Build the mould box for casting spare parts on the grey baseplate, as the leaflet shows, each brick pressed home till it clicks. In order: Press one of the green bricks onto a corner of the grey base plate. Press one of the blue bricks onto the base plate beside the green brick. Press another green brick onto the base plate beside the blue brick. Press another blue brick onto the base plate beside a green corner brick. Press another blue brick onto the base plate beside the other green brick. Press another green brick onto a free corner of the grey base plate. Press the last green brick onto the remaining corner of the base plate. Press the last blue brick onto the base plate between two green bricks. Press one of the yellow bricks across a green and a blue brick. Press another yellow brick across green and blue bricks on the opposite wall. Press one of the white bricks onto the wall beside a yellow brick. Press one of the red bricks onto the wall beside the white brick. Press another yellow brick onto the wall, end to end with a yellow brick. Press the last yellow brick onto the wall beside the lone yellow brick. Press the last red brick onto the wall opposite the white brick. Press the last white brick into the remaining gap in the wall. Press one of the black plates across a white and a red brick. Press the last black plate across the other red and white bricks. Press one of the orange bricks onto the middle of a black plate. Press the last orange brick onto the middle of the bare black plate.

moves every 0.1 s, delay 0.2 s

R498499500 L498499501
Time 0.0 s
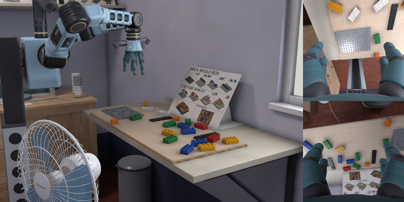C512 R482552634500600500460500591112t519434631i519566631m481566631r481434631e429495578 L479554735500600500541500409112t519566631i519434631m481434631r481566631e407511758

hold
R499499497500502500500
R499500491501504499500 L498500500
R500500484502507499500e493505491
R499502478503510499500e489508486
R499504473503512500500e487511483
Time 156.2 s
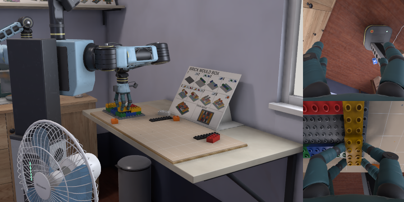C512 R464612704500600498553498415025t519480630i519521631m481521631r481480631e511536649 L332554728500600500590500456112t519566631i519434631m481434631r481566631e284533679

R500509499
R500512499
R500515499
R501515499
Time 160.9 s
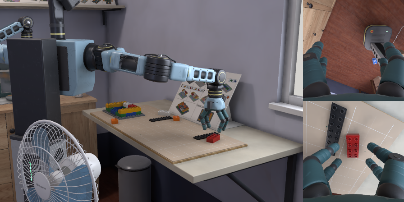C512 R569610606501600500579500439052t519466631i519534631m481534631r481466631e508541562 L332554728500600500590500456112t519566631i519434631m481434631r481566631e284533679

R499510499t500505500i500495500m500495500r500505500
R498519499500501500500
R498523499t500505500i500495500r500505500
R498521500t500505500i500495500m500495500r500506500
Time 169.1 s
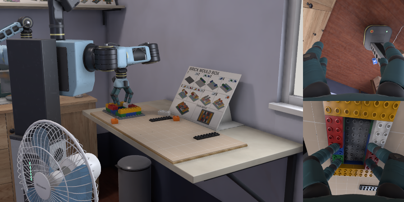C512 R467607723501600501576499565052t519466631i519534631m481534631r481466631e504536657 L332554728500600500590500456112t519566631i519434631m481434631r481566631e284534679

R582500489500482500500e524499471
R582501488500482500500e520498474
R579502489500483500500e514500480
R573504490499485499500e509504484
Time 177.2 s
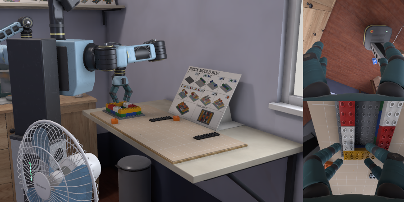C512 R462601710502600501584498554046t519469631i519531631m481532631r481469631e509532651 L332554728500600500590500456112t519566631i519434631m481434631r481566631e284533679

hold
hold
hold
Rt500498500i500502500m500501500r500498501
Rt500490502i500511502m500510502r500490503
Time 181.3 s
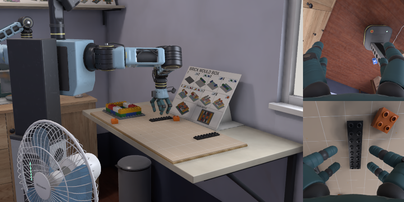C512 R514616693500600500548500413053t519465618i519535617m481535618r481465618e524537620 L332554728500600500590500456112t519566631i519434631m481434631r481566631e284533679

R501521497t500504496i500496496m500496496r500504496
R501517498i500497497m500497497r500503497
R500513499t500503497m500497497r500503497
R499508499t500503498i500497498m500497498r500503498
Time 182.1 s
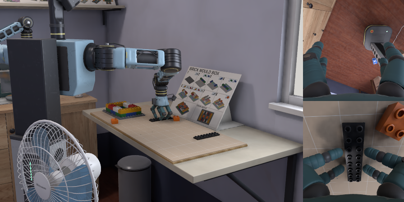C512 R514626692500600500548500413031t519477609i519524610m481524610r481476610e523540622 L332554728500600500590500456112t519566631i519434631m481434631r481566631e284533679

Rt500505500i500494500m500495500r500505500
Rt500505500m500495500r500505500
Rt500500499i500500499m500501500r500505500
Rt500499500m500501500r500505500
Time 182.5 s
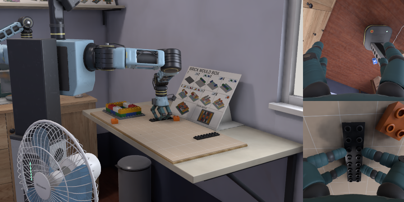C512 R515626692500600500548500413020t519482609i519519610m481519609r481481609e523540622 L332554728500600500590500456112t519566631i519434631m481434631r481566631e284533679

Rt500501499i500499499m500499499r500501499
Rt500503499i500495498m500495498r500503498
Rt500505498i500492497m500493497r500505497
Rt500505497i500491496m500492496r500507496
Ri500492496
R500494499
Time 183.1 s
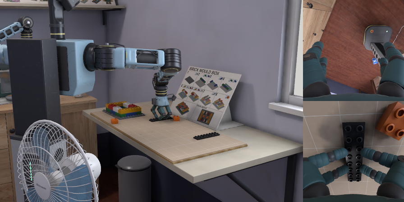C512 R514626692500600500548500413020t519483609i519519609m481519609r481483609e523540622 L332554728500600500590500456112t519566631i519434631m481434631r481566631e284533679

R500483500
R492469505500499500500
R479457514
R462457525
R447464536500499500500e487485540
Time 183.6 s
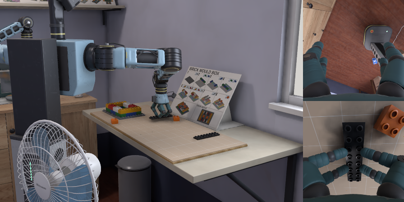C512 R513620693500600500549500413020t519483609i519519609m481519609r481483609e523538622 L332554728500600500590500456112t519566631i519434631m481434631r481566631e284533679

R438476542500498500500
R433487546
R430494547500498501500
R429498547
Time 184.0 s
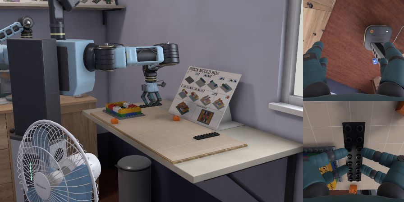C512 R496608706500600500550500414020t519483609i519519609m481519609r481483609e518534638 L332554728500600500590500456112t519566631i519434631m481434631r481566631e284533679

R431501545
R434503543501499500500
R444505537501498500500
R457507528
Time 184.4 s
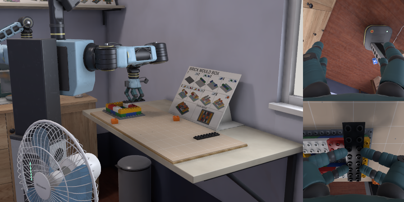C512 R472608722500600499552499414020t519483609i519519609m481519609r481483609e503536658 L332554728500600500590500456112t519566631i519434631m481434631r481566631e284533679

R473508517
hold
hold
hold
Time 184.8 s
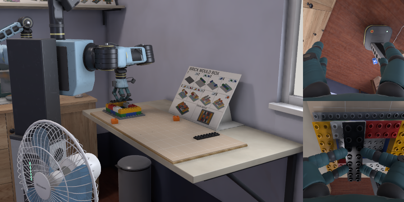C512 R457610732500600499553499415020t519483609i519519609m481519609r481483609e492538666 L332554728500600500590500456112t519566631i519434631m481434631r481566631e284533679

hold
hold
hold
hold
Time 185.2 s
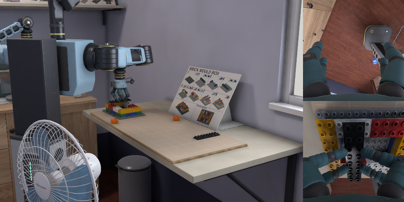C512 R457610732500600500553500415020t519483609i519519609m481519609r481483609e492539666 L332554728500600500590500456112t519566631i519434631m481434631r481566631e284533679

hold
R502500498
hold
hold
hold
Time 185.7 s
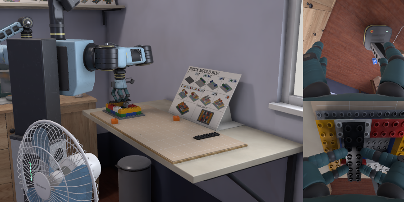C512 R457610732500600500553500415020t519483609i519519609m481519609r481483609e492539666 L332554728500600500590500456112t519566631i519434631m481434631r481566631e284533679

R501502500
R501505501
R501507501
R501507500
R501506499501501500500
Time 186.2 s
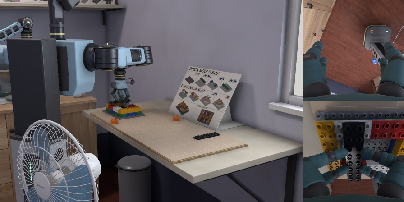C512 R458612733500600500553500415020t519483609i519519609m481519609r481483609e492539666 L332554728500600500590500456112t519566631i519434631m481434631r481566631e284533679

R500505499
R500507499
R500509499
R500513499
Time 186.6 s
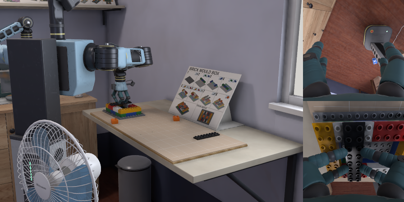C512 R458614733500600500552500415020t519483609i519519609m481519609r481483609e492540666 L332554728500600500590500456112t519566631i519434631m481434631r481566631e284533679

R500516499
R500517499
hold
hold
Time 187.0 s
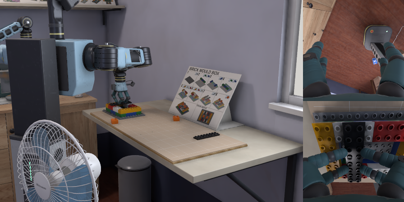C512 R458614733500600501552501415020t519483608i519519608m481519608r481483608e491541666 L332554727500600500590500456112t519566631i519434631m481434631r481566631e284533679

R500508498499499500500
R500501498
R500500498
hold
R499501498
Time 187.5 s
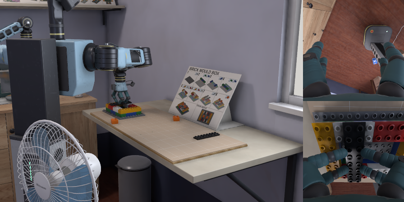C512 R458614733500600500553500415020t519483608i519519608m481519608r481483608e491541666 L332554728500600500590500456112t519566631i519434631m481434631r481566631e284533679

R498502498
R498506498
R499509498
R500513498
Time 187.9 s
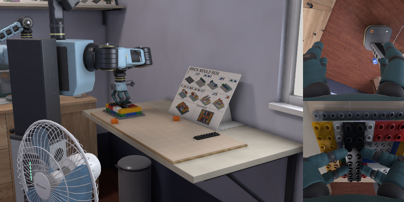C512 R458614733500600500553500415020t519483609i519519609m481519609r481483609e491541666 L332554728500600500590500456112t519566631i519434631m481434631r481566631e284533679

R500516498
R500516498
hold
hold
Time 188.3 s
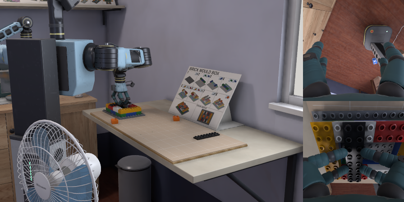C512 R457615733500600501553501415020t519483608i519519608m481519608r481483608e491541666 L332554727500600500590500456112t519566631i519434631m481434631r481566631e284533679

hold
R500507498t500503499i500496499m500496499r500503499
R500501498t500500501i500500501m500500501r500500501
R500499498t500498500i500502500m500502500r500498500
Rt500495500i500504500m500504500r500495500
Rt500490503i500508504m500508504r500490503
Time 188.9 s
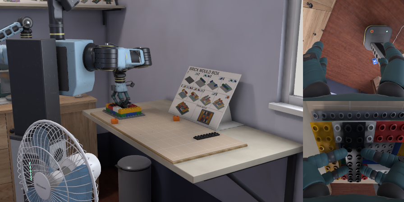C512 R457615733500600500553500415020t519483608i519519608m481519608r481483608e491541666 L332554728500600500590500456112t519566631i519434631m481434631r481566631e284533679

R500497498t500484509i500516510m500517511r500484509
R501489497i500513509m500513509r500486509
R505480494m500508506
R519479480t500496502i500503502
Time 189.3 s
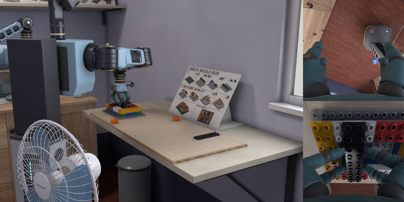C512 R457615733500600500553500415042t519471614i519529614m481530614r481472613e492541666 L332554728500600500590500456112t519566631i519434631m481434631r481566631e284533679

R534483464e541484470
R548490449e551486457
R554495441e550488448
R557498438499501500500
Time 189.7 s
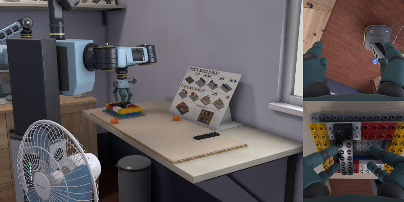C512 R464608726500600501553501415053t519465617i519535617m481535617r481465617e504536657 L332554728500600500590500456112t519566631i519434631m481434631r481566631e284533679

R557499438
R557499438
R557500438
R557500438
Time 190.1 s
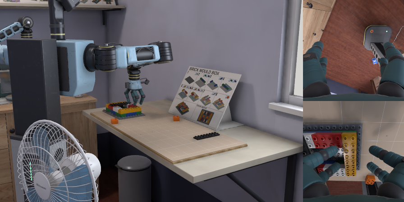C512 R484607705500600502552501415053t519465617i519535617m481535618r481465617e519533635 L332554728500600500590500456112t519566631i519434631m481434631r481566631e284534679

R557501438
R557501437
R557501438
R557500438
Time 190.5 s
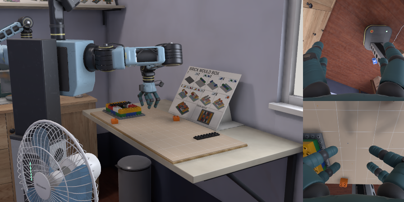C512 R503607684500600501552501415053t519465617i519535617m481535618r481465617e525535609 L332554728500600500590500456112t519566631i519434631m481434631r481566631e284534679

R558500438
R557500438
R557500438
R557501437499501500500
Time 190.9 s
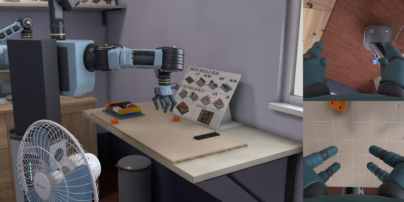C512 R523607663500600501552501415053t519465617i519535617m481535618r481465617e521537585 L332554728500600500590500456112t519566631i519434631m481434631r481566631e284534679

R557501437
R557502437e481506469
R557504438e484507476
R553510442
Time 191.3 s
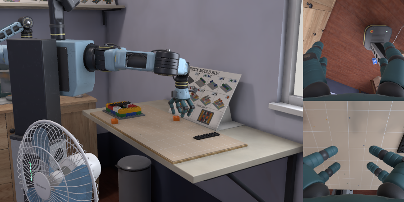C512 R542608643499600501552501414053t519465617i519535617m481535618r481465617e514538571 L332554728500600500590500456112t519566631i519434631m481434631r481566631e284534680

R548516447
R535521460
R523521474
R511515487
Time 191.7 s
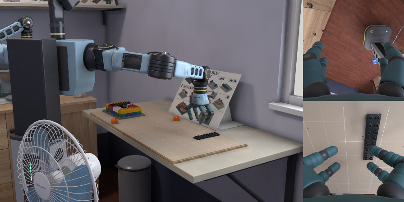C512 R560611624499600501552502414053t519465617i519535617m481535618r481465617e511540567 L332554727500600500590500456112t519566631i519434631m481434631r481566631e284533679

R504507494499500499500
hold
hold
R500500499
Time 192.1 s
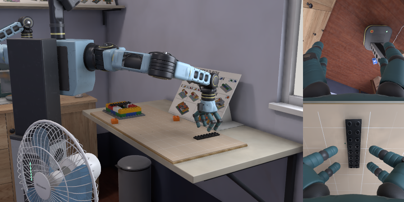C512 R564616619499600500552501414053t519465617i519535617m481535618r481465617e512539567 L333554728500600500590500456112t519566631i519434631m481434631r481566631e284533679

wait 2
R500508500t500507495i500493495m500493495r500507495
R500517500
R500522500t500506495i500494495m500494495r500506495
R500520500t500503496i500496496m500496496r500504496
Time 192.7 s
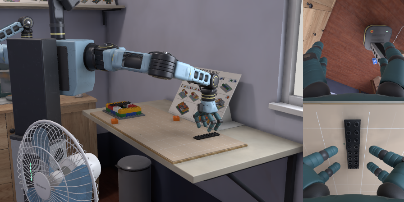C512 R564618619499600500551500414047t519469615i519532616m481532616r481468616e513539568 L332554728500600500590500456112t519566631i519434631m481434631r481566631e284533679

R500517499t500503497
R500513499i500497497m500498497r500503497
R500508499t500504499i500497498m500497498r500503498
R499503499t500504499i500496498m500497498r500503498
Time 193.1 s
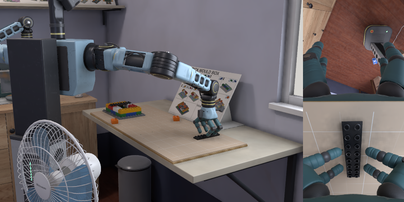C512 R564625619499600500552500414036t519474610i519527611m481526611r481473611e514539571 L333554728500600500590500456112t519566631i519434631m481434631r481566631e284533679

Rt500504499i500496499m500496499r500504499
Rt500505500i500495500m500496500r500505500
Rt500505500i500495500m500495500r500505500
Rt500505500i500495500m500495500r500505500
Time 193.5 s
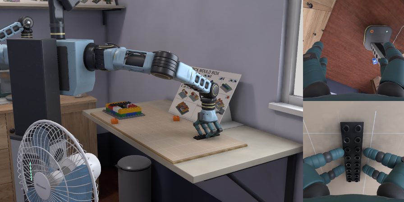C512 R564626619499600500552500414028t519478609i519523609m481523609r481477609e514539571 L332554728500600500590500456112t519566631i519434631m481434631r481566631e284533679

Rt500500499i500499500m500495500r500505500
Rt500499500i500501500m500495500r500505500
Rm500495500r500505500
Rt500502500i500498499m500498499r500502499
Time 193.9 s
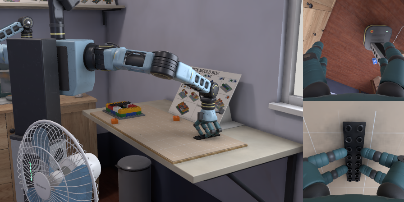C512 R564626619500600500552500414021t519482609i519519609m481518609r481482609e514539571 L332554728500600500590500456112t519566631i519434631m481434631r481566631e284533679

Rt500504499i500494498m500496497r500504497
Rt500505497i500492496m500493495r500507495
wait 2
R500490500
R498477502e494502491
R489462511e491502487
